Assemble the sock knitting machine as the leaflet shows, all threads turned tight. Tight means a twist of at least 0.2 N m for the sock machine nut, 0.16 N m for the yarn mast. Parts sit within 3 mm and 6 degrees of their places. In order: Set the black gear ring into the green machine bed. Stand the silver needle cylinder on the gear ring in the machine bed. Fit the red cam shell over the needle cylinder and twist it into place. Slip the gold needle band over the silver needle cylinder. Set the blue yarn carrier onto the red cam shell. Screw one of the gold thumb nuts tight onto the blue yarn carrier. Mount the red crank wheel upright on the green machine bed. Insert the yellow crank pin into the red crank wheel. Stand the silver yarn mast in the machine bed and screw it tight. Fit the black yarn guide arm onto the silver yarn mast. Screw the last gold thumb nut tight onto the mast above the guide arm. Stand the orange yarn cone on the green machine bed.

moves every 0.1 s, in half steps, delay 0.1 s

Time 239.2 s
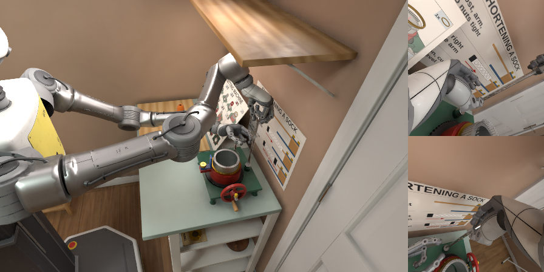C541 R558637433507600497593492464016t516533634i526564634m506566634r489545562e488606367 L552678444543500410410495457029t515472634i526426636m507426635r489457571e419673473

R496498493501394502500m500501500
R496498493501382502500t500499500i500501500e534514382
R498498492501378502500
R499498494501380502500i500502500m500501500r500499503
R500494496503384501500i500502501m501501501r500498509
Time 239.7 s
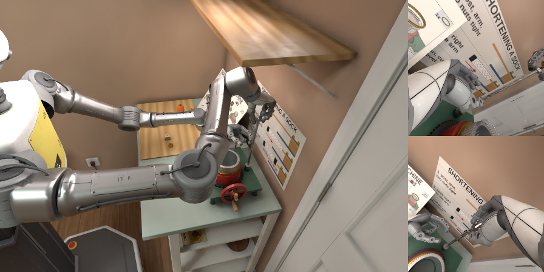C541 R557638432506600502589494546019t516532634i526566634m506567634r489545562e498611339 L552678444543500410410494457029t515472634i526426636m507426635r489457571e419674474

R498496496504422500500t501503500i500499501m501498501
R499494498504464500500t501504500
Ri500496500m500497500
Ri500499500
Rt501513496i499494498m499494497r500501498
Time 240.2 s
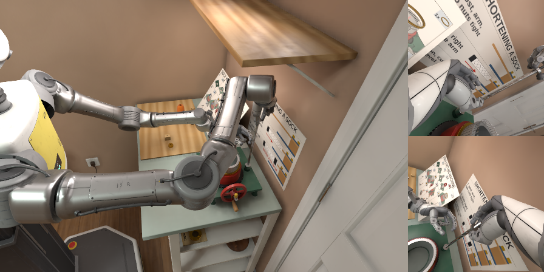C541 R558637432504600506550493586016t516534634i526565635m507565635r489543571e498610333 L552678444543500410410495457029t515472634i526426636m507426635r489457571e419674474

Rt502523491i498490496m499490495r500500497
R497498499500506500500t502522491r500500497
R497498499500540500500t502521493i498490497r500500497
R496498500500582500500t501521493m500491497r500500497
R496498502500610500500t501520493r500500497
